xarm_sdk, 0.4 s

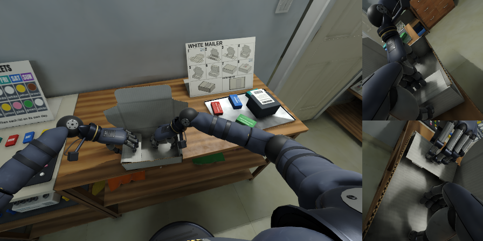R 494 -31 18, 1 0 -100, 30 95 1, 55, tips 15 11 125, 21 82 125, 4 82 125, -13 83 122, -28 85 109. L 482 123 65, -1 -17 -98, 9 98 -17, 40, tips 15 -21 124, 21 -74 125, 4 -77 125, -13 -73 121, -27 -75 109. Base. Head -14 50. Camera 121 -18 635, 62 -16 -76, -24 -97 0
right.set_servo_cartesian([493.6, -30.9, 17.8, 179.6, 0.4, 162.5])
right.set_gripper_position(491)
right.move_thumb(14.6, 11.4, 124.9)
right.move_index(20.7, 81.8, 125.3)
right.move_middle(3.6, 81.8, 125.1)
right.move_ring(-12.5, 82.7, 121.7)
right.move_little(-27.7, 85.0, 109.5)
left.set_servo_cartesian([482.0, 122.7, 65.1, -170.0, 0.2, 174.9])
left.set_gripper_position(353)
left.move_thumb(15.3, -20.7, 123.6)
left.move_index(20.7, -74.4, 124.8)
left.move_middle(4.0, -76.8, 124.6)
left.move_ring(-12.6, -73.4, 121.4)
left.move_little(-27.4, -75.1, 109.3)
base.move(0.0, 0.0, 0.0)
head.move(-14.1, 50.0)

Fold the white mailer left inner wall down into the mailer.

right.set_servo_cartesian([494.3, -32.0, 8.7, 178.8, 0.2, 162.6])
right.set_gripper_position(358)
right.move_thumb(14.2, 17.4, 123.9)
right.move_index(20.6, 81.7, 125.3)
right.move_middle(3.6, 81.9, 125.1)
right.move_ring(-12.5, 82.4, 121.7)
right.move_little(-27.6, 85.0, 109.5)
left.set_servo_cartesian([483.3, 121.0, 54.7, -177.8, -0.1, 174.5])
left.set_gripper_position(352)
left.move_thumb(15.7, -23.6, 123.3)
left.move_index(20.7, -76.7, 124.8)
left.move_middle(4.0, -78.0, 124.7)
left.move_ring(-12.7, -73.2, 121.3)
left.move_little(-27.4, -75.0, 109.3)
head.move(-14.0, 50.0)
